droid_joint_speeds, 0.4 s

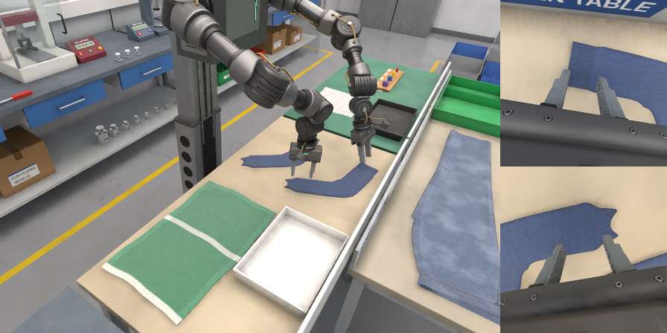R joints 73 13 -113 81 -61 -13 43, 493 -130 905, 0 0 -100, -91 -41 0, 57. L joints 74 5 -119 55 -42 -11 -45, 656 110 909, 34 -5 -94, -16 -99 -1, 40. Torso joints 943. Base. Camera 848 -1076 1692, -42 67 -61, 84 55 3

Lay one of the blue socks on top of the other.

[-0.11, -0.02, -0.03, -0.24, 0.13, 0.05, -0.17, 0.49, -0.22, -0.31, -0.10, -0.83, 0.15, 0.40, -0.28, 0.63, 0.000, 0.000, 0.000, 0.000]
